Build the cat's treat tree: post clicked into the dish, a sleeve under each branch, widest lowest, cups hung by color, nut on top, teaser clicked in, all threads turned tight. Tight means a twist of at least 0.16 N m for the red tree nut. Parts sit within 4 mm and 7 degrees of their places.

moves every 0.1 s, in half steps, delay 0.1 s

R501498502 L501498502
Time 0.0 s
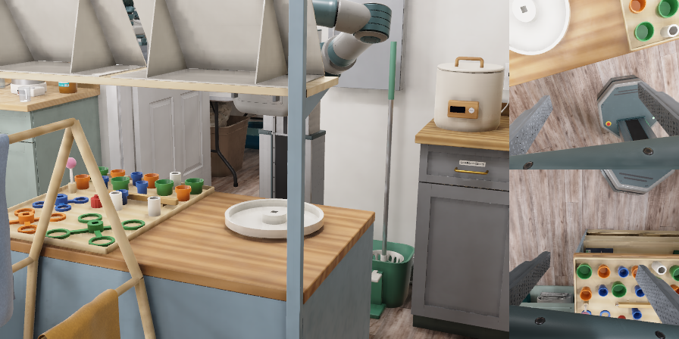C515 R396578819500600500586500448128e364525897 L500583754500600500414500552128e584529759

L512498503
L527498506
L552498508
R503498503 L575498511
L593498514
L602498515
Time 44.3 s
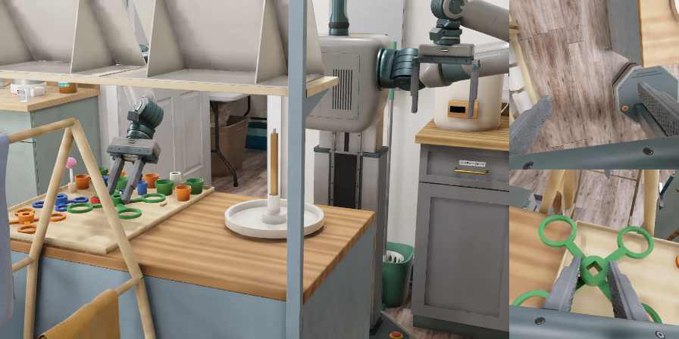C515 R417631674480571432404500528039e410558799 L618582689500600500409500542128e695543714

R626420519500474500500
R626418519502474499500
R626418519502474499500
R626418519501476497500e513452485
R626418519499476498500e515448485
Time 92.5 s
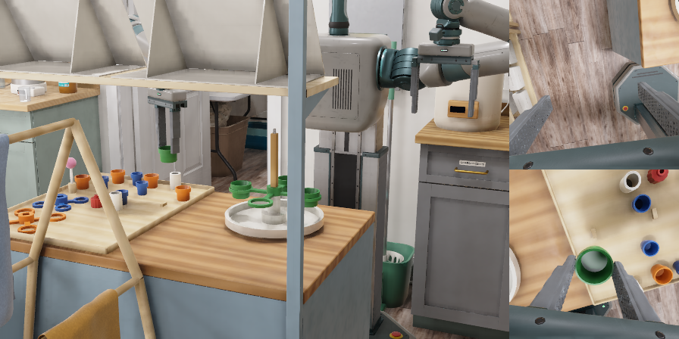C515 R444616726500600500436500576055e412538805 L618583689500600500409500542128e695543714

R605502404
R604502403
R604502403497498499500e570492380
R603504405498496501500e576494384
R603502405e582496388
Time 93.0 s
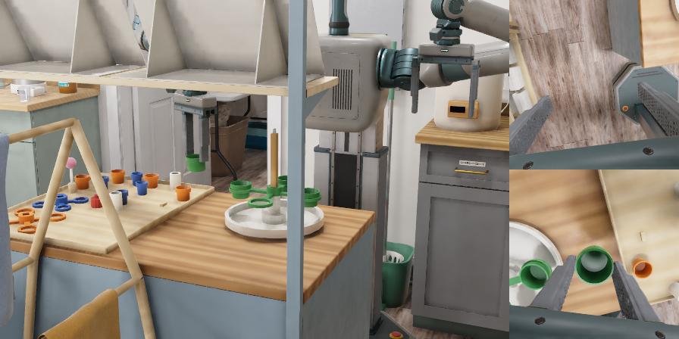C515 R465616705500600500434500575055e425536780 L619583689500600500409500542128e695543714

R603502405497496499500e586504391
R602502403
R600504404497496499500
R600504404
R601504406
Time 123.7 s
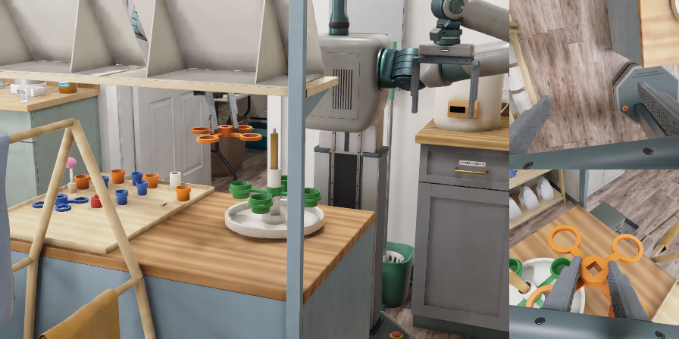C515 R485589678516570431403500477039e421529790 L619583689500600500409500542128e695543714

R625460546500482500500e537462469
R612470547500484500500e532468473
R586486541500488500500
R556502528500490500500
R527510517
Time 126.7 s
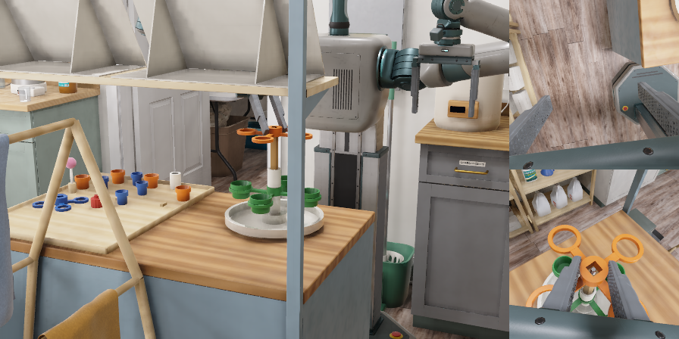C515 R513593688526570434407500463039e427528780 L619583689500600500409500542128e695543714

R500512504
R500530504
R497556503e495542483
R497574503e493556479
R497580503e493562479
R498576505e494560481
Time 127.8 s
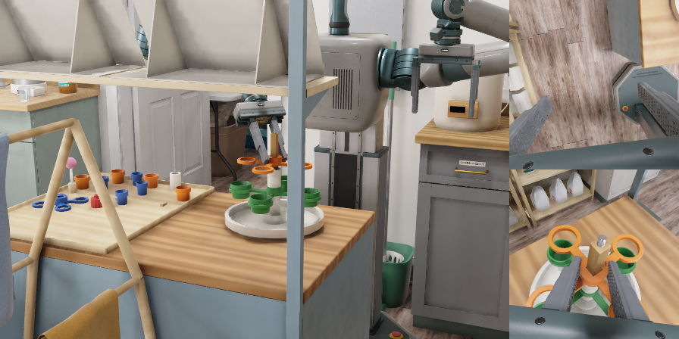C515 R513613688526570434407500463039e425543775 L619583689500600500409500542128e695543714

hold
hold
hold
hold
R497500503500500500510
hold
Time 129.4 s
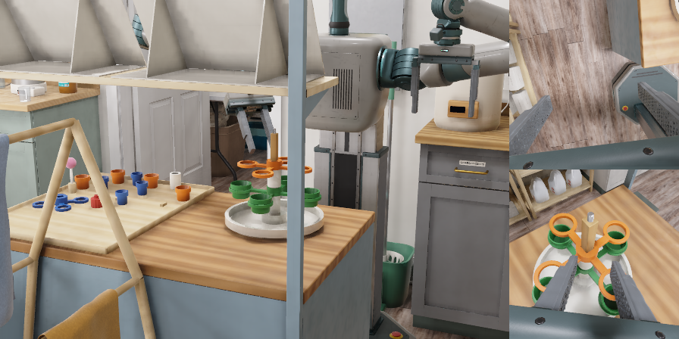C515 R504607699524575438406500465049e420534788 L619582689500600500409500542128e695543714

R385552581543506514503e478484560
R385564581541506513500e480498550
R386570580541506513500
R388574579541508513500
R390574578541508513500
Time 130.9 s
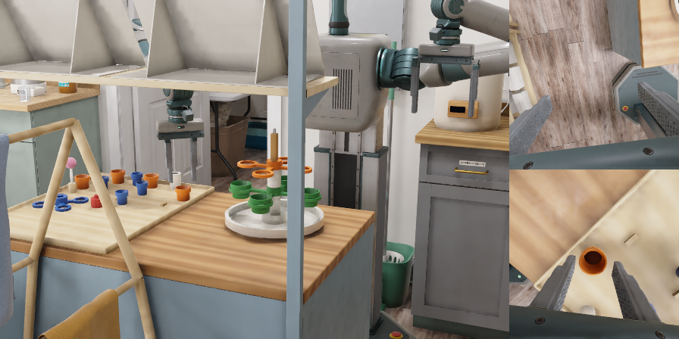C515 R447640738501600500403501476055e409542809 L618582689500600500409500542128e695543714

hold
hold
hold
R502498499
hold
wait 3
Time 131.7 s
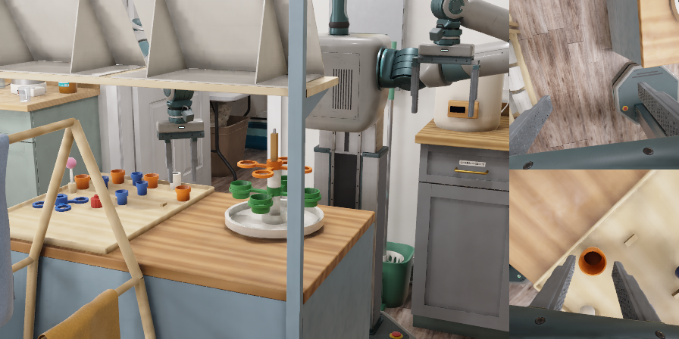C515 R448640738500600500403501476055e410542808 L618582689500600500409500542128e695543714

R501516508e496520500
R502532510498500501500e492538501
R502542510e490542502
R501538506
R502526504
hold
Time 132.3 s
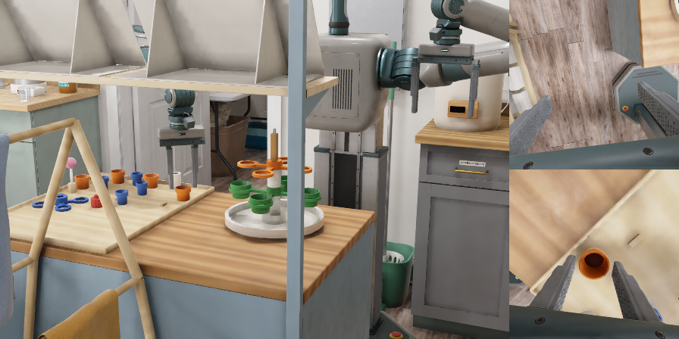C515 R448645739500600500403500476055e408547809 L618582689500600500409500542128e695543714

hold
R499498503500500500460
R499498503500500500460
R499498503500500500460
R501498502500500500490
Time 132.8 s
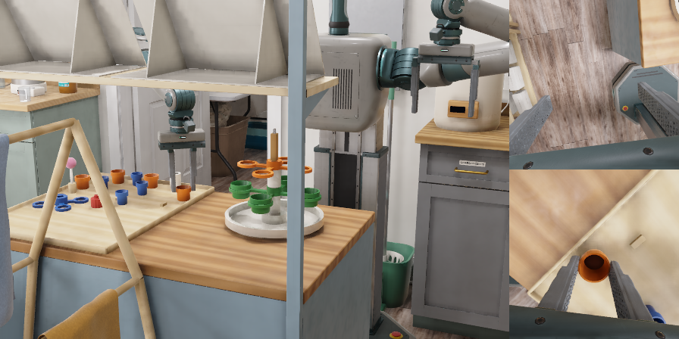C515 R448647739500600500403500476045e408549808 L618582689500600500409500542128e695543714

R501498502500500500490
R501498502500500500490
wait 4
R501480502
R504460498
R518436486
R536422471
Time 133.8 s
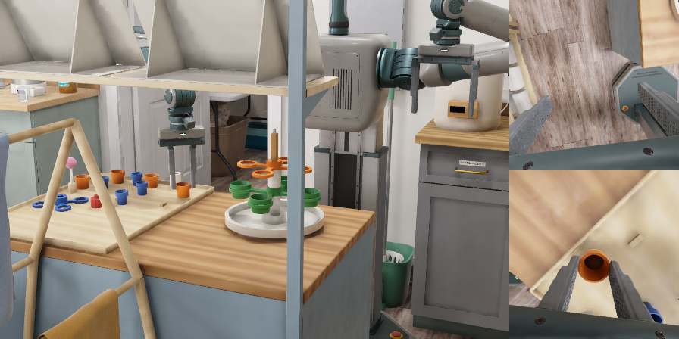C515 R449642738500600500403500476045e409546809 L618582689500600500409500542128e695543714

R556414454e530450443
R570412441e539444429
R579410435e547442418
R582412432e552444419
R582412432
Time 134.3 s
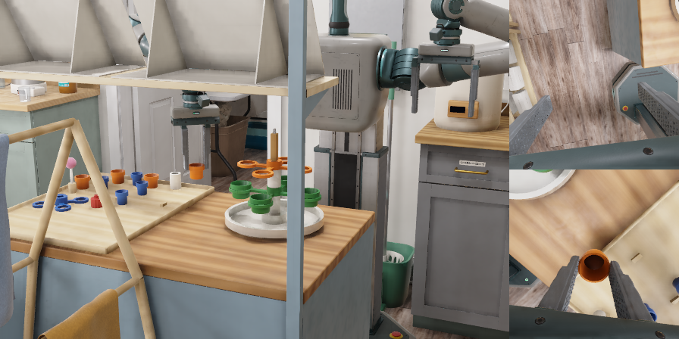C515 R462624726500600500403500476045e416535795 L618582689500600500409500542128e695543714

R582414432
R583414431
R585418430
R588426427
R589434424e581464419
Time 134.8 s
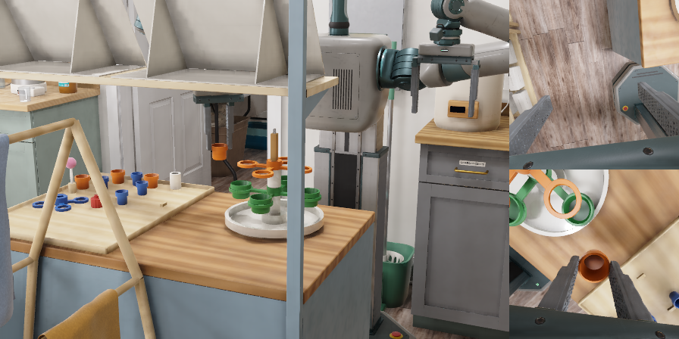C515 R480607711500600500403500476045e429526779 L619583689500600500409500542128e695543714

R588454427e581474421
R580476433
R559498450
R537512471
R517516488
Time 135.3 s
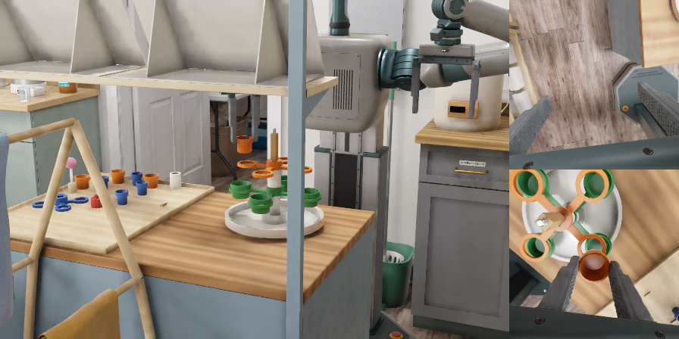C515 R494602699500600501403500476045e442522767 L619583689500600500409500542128e695543714

R506514498
R501512502
R499510503
hold
hold
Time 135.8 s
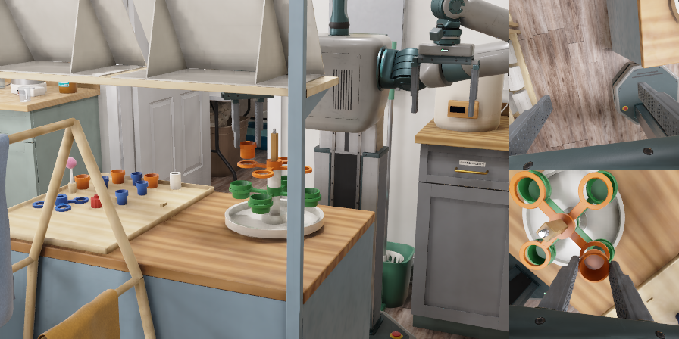C515 R495605697500600500403500476045e443524764 L619583689500600500409500542128e695543714

R499500503
hold
hold
hold
hold
R498498505
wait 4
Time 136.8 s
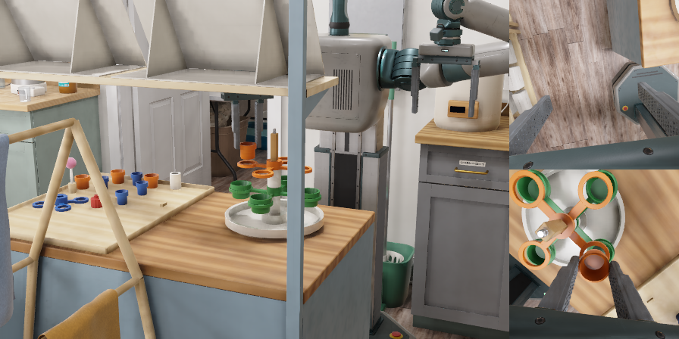C515 R495606698500600500403500476045e443524764 L619583689500600500409500542128e695543714

R499506503
R498516501498500501500
R498524501
R498526501
R499530503
R499532503
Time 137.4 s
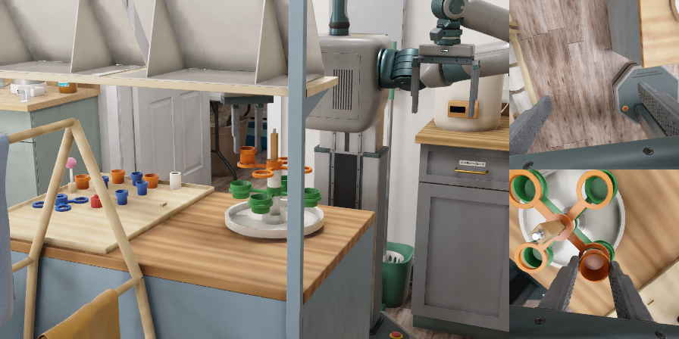C515 R495610697500600499403500476045e443526763 L619583689500600500409500542128e695543714

R499530503
R498524501
R499514503
R499506503
hold
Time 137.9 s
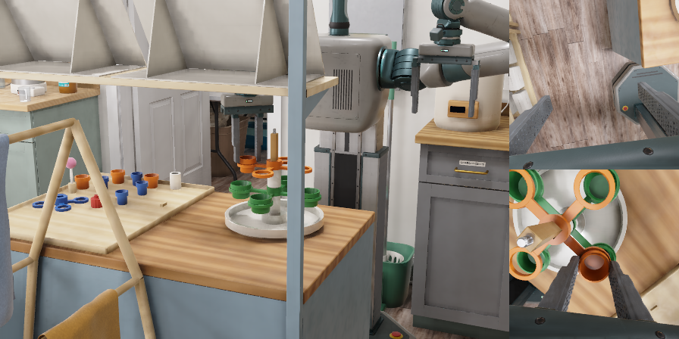C515 R495615697500600499403500476045e442529762 L619583689500600500409500542128e695543714

hold
R499498503500500500510
hold
R499496503
R499480503
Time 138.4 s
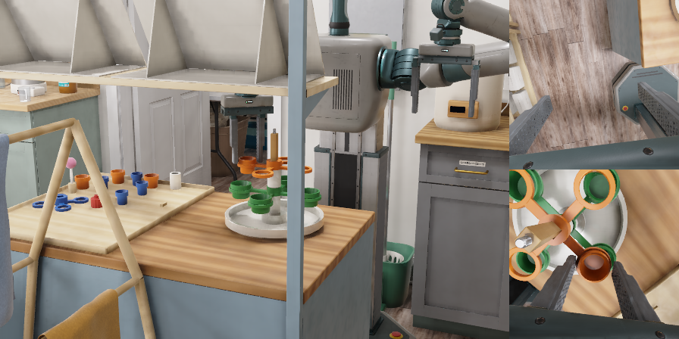C515 R495615697500600499403500476055e442529762 L619583689500600500409500542128e695543714

R498460505
R490442513
R478440525e487468530
R456464545500498500500e465480546
R436494565e444496561
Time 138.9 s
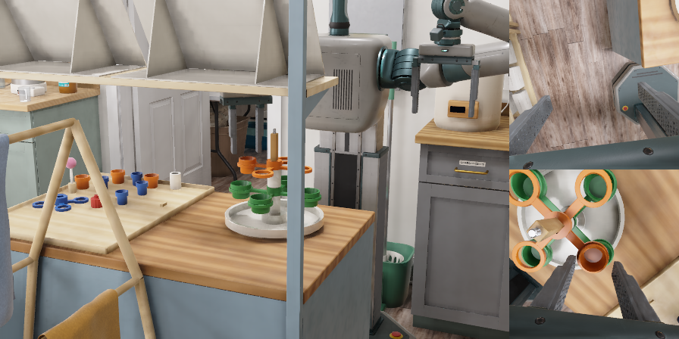C515 R494608698500600499403500476055e442525765 L619583689500600500409500542128e695543714

R418524582500496500500e425516574
R407538593e419524585
R404544596502496499500e420528591
R405544598502494499500
R405544598
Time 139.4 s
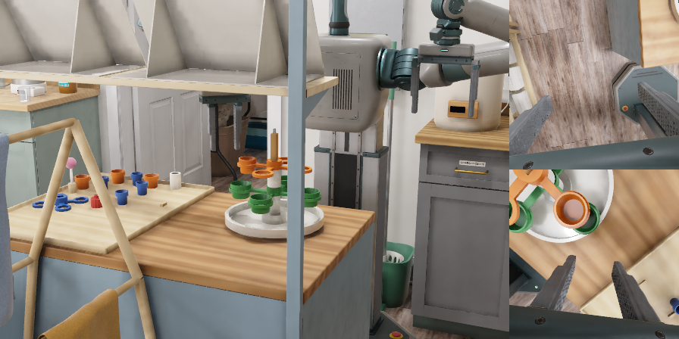C515 R476612716500600499404500474055e424528786 L618582689500600500409500542128e695543714

R405546598500494500500
R405546598
R405546598502496499500e444544612
R402546597503496501500e453540612
R404546596503494501500
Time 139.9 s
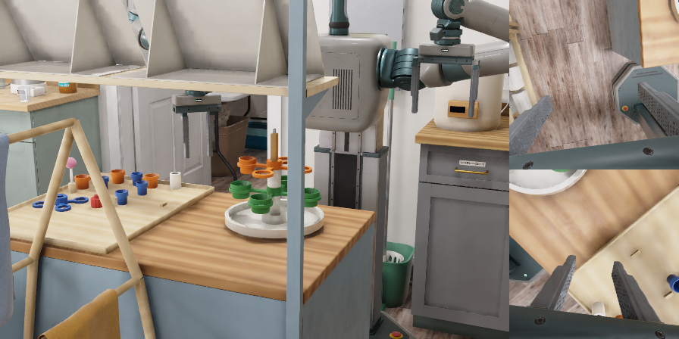C515 R458621734500600499404500470055e412535805 L619582689500600500409500542128e695543714

R405546598
R405546598500496500500
R405546598500496500500
R405546598501494502500e485552622
R408544594e493550614
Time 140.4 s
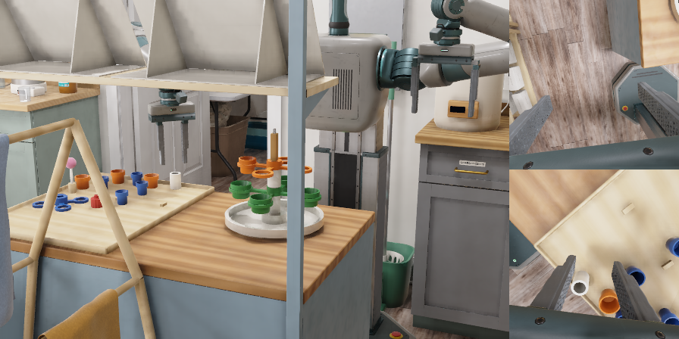C515 R436632756501600499406500467055e404549837 L618582689500600500409500542128e695543714

R412542588501496502500e500552605
R429534572e502552586
R446526556
R469514535501498502500
hold
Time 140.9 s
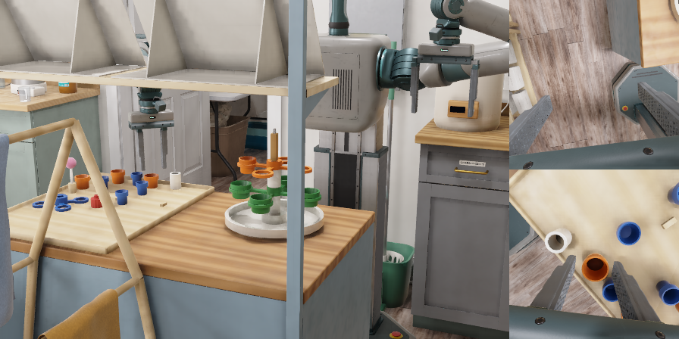C515 R421639771500600499406500465055e405558855 L618582689500600500409500542128e694544714

hold
hold
hold
hold
hold
hold
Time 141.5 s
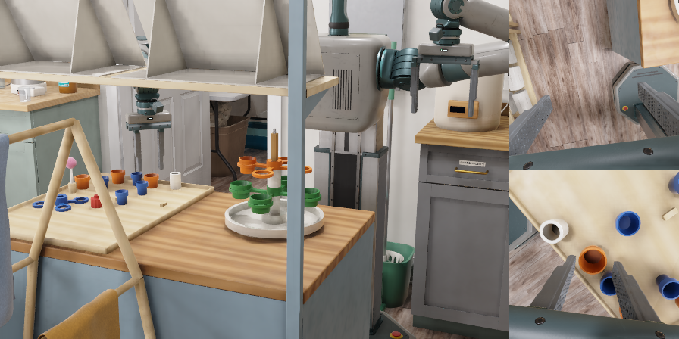C515 R420640772500600500407500464055e405558855 L618582689500600500409500542128e694544714

R502498499
hold
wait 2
R503514503
R505530507
R505540507501500497500
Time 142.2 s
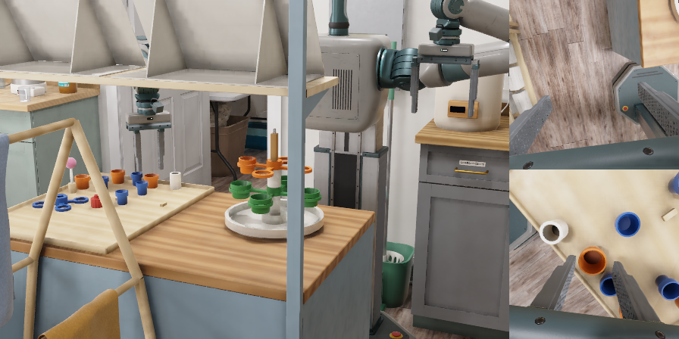C515 R420640772500600500407500464055e405558855 L618582689500600500409500542128e694544714

R502536504
R501524502
hold
hold
R501500502498500501460
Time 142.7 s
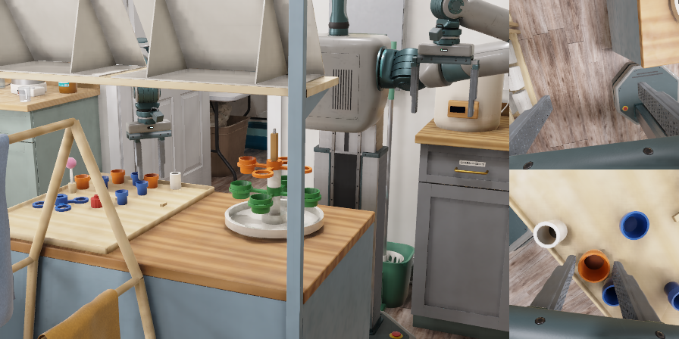C515 R420647772501600500407501464055e404560854 L618582689500600500409500542128e694544714

R501498502498500501460
R501498502500500500460
R501498502500500500490
R501498502501500502490
R501498502501500502490
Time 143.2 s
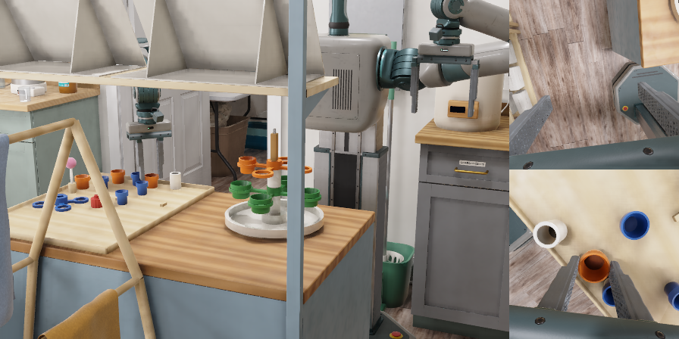C515 R420647773501600500407501464045e405560854 L618582689500600500409500542128e694544714

hold
hold
hold
hold
R501480502
R503458501
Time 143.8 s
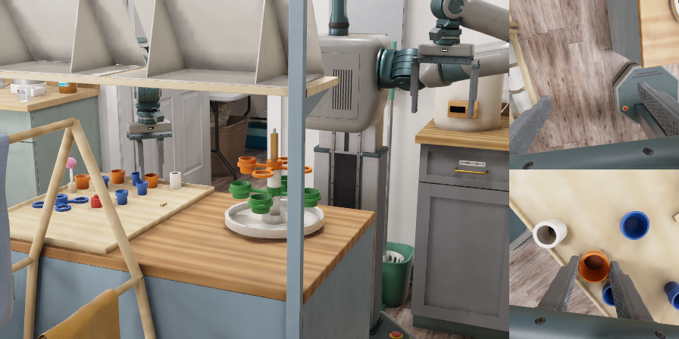C515 R420646773500600500407500464045e405560854 L618582689500600500409500542128e694544714

R508424499500498500500
R519400494499494498500
R546396480500488500500e499464472
R574408466500480500500e498450444
R600428454500474500500e498444416
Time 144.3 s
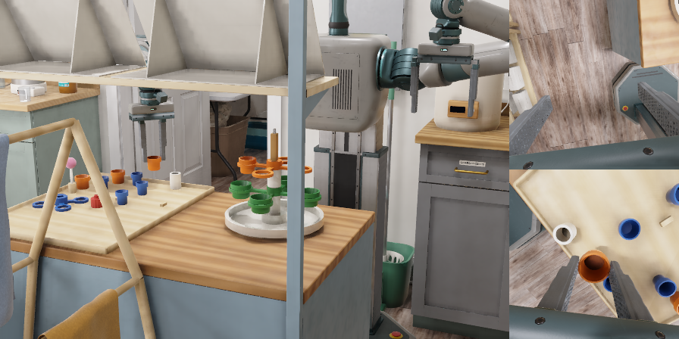C515 R424631771500600499408500460045e405557855 L618582689500600500409500542128e694543714

R615446448502472499500e500442400
R622456445502470499500e504442389
R623460442499468498500e512444382
R624462444499468498500e519444378
R624462444499468498500e526444375
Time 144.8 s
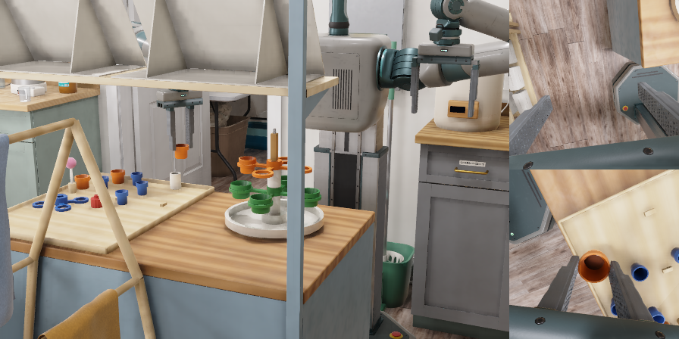C515 R450619758500600500420500440045e406542829 L618583689500600500409500542128e694543714

R624462444499468498500e534446372
R624462444499468498500e544448370
R624462444499468498500e551450371
R624462444499468498500e559452374
R624460444499470498500e567456377
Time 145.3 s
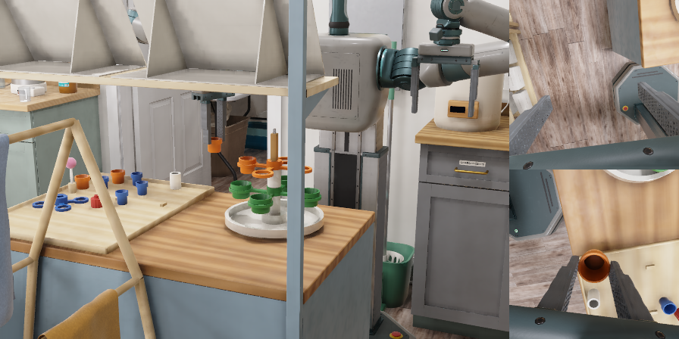C515 R476611745500600500436500423045e415531803 L618582689500600500409500542128e695543714

R623462442499468498500e575458380
R623462442499468498500
R622462439499468498500
R617466432499468498500
R611470424499468498500e592482397
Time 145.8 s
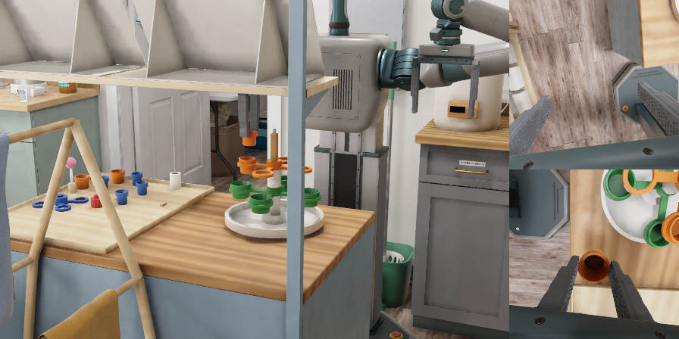C515 R501604732500600501455501411045e431523778 L619583689500600500409500542128e694543714

R602474414499468498500
R595478402497468499500
R582484392497468499500
R572490384497468499500
R560496378497470499500
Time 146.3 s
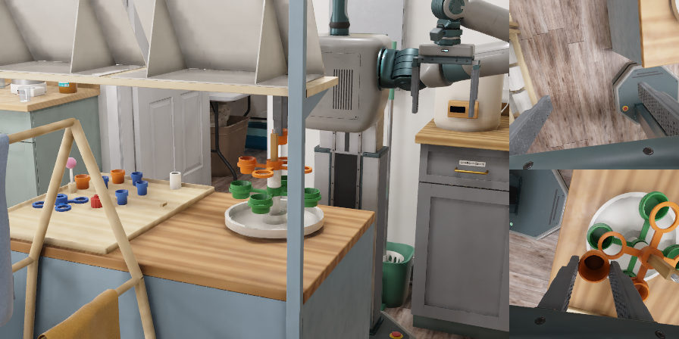C515 R520600711500600501477501403045e451523759 L619583689500600500409500542128e694543714

R550500374498472501500
R540504376498474501500
R531508386496476502500e584532442
R522516414496482500500e562528458
R512520447496488500500
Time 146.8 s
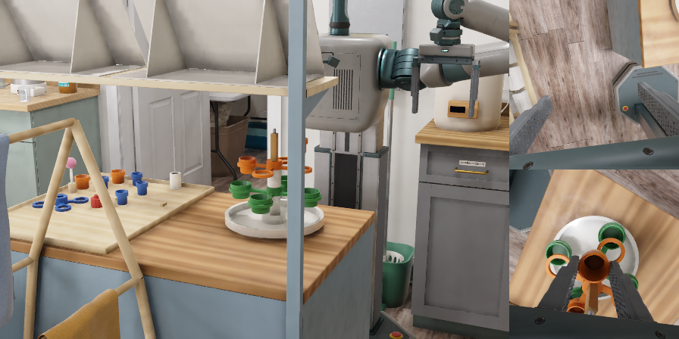C515 R529601686500600502495502400045e468530745 L619583689500600500409500542128e694543714

R502520475
R499516492
R497512499
R499510503
R499506503
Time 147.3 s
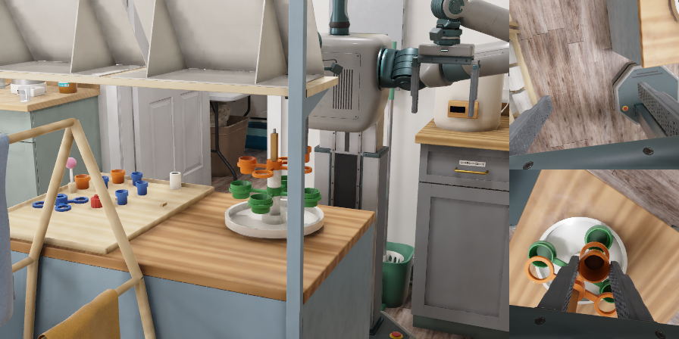C515 R530605683500600500498500400045e470532743 L619582689500600500409500542128e694543714

hold
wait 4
R498498505
R496498506
hold
R497498503
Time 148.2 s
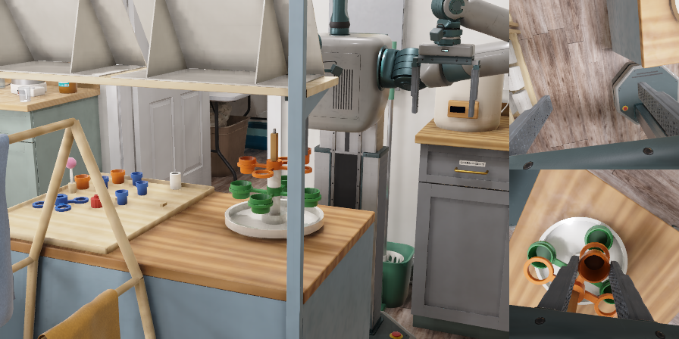C515 R530605683500600500498500400045e469532743 L619583689500600500409500542128e694543714

hold
hold
R501506502501500502500
R500514500503500501500
R500522500
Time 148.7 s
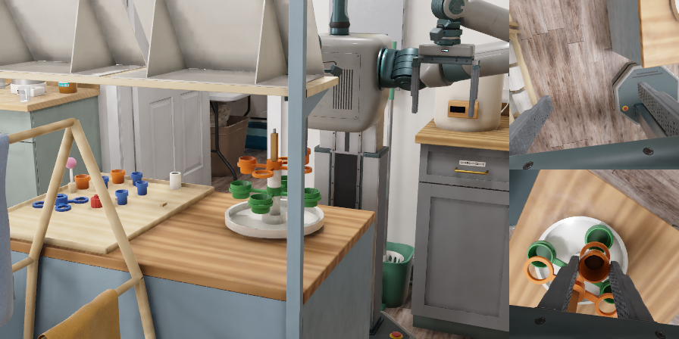C515 R530606683500600501498501400045e470533743 L619583689500600500409500542128e694543714

R498526501
R499530503
R498532505
R498530505
R500526504
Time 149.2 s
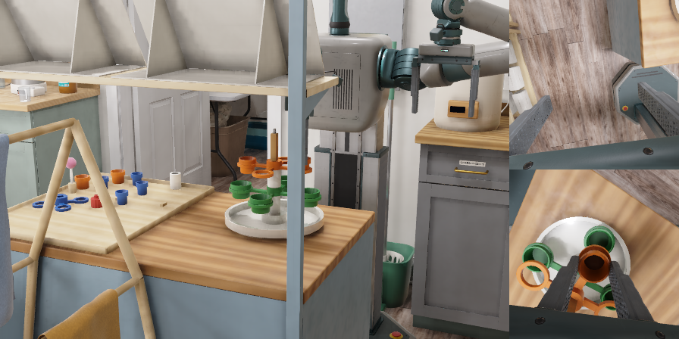C515 R530612682500600501498501400045e470536742 L619583689500600500409500542128e694543714

hold
hold
R499500503
hold
hold
R499498503500500500510
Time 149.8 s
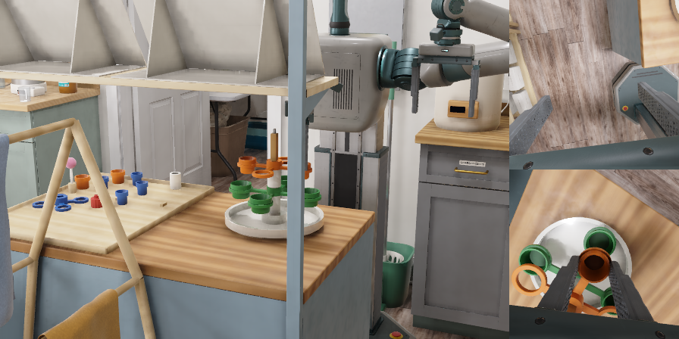C515 R530615682500600501498501400045e470538742 L619583689500600500409500542128e694543714

hold
hold
hold
R498488505
R498470505
R495454518
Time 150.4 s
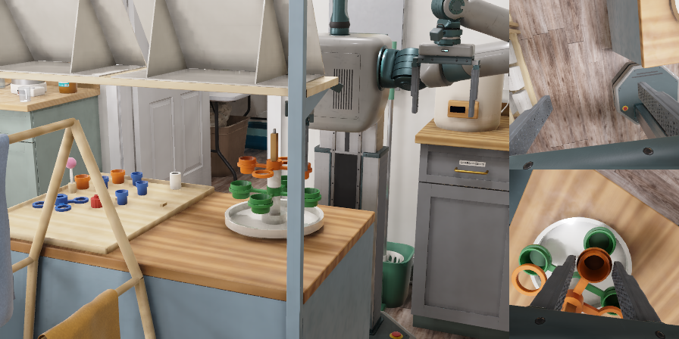C515 R530615683500600502498502400055e470538742 L619583689500600500409500542128e694543714

R487446541
R478448570
R467452599
R458460619e423458559
R450466626e419462565
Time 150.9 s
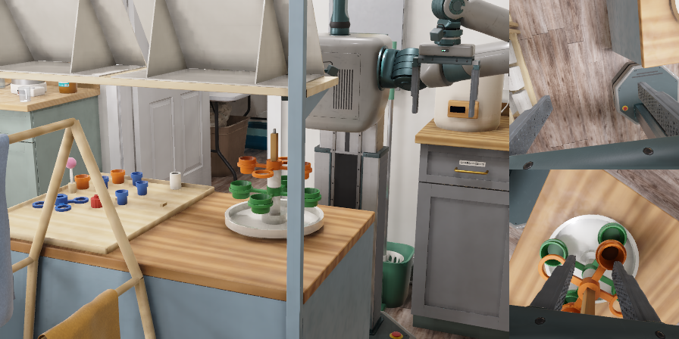C515 R526605694500600501498501400055e459529750 L619583689500600500409500542128e694543714

R442474628e414470572
R431482623e410480578
R420492617e407492582
R409502611e405502587
R400512602e403514592
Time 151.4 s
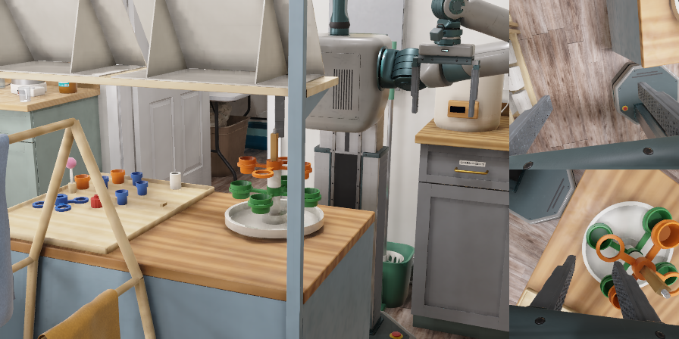C515 R513600719500600500498500400055e440524767 L619583689500600500409500542128e695543714

R391520591e405522598
R386528580
R381534571
R381540567500500500500
R379540563e426550611
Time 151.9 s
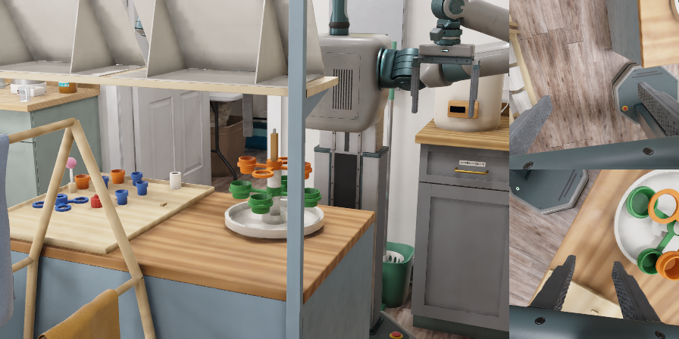C515 R493605735500600501498501400055e424529784 L619583689500600500409500542128e695543714

R379542563e433548616
R378540561
R379540563
R378540561
R378540561
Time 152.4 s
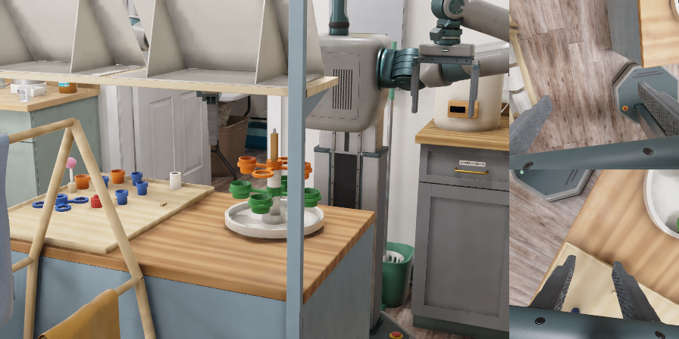C515 R465614748501600500498500400055e408542815 L619582689500600500409500542128e695543714

R378542561e473550619
R378542561e481544617
R378540561
R380540561
R380540561
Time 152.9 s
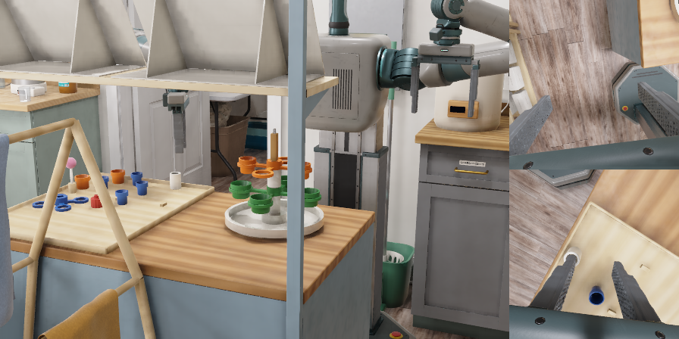C515 R440623761501600500498500400055e404553840 L618583689500600500409500542128e695544714

R380540561
R381540563
R381540563
R381540563
R382540560499500503500
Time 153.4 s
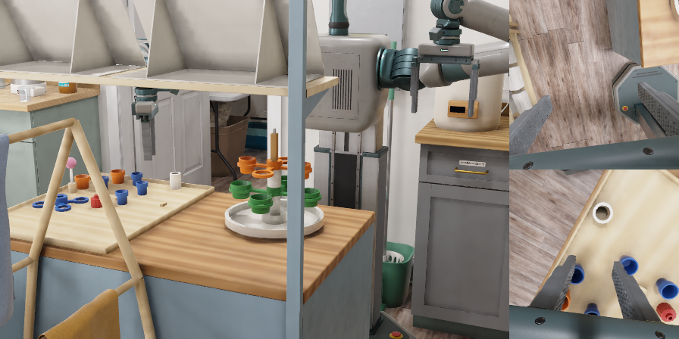C515 R415632773501600500498500400055e405561859 L618582689500600500409500542128e695544714

R386538558
R398534551
R420526541
R447516528
hold
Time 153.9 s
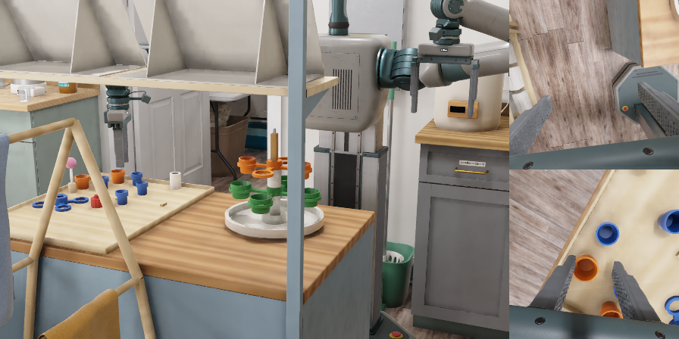C515 R394639784501600500498500400055e408565868 L618582689500600500409500542128e694544714

hold
hold
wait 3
R503498501
R504498498
hold
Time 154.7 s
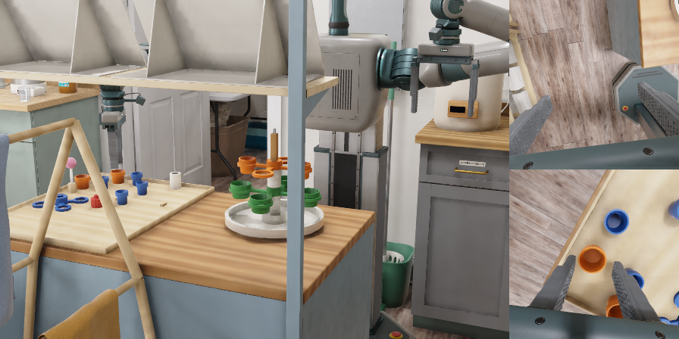C515 R392640785500600500498500400055e408565868 L618582689500600500409500542128e694544714

hold
R503498501
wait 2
R502514506
R504528509
R502538510
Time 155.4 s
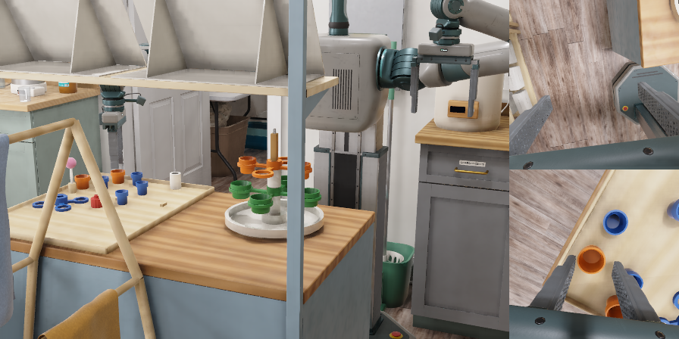C515 R392640784500600500498500400055e408565868 L618582689500600500409500542128e694543714

R503534507
R502524504
hold
hold
R503498501500500500460
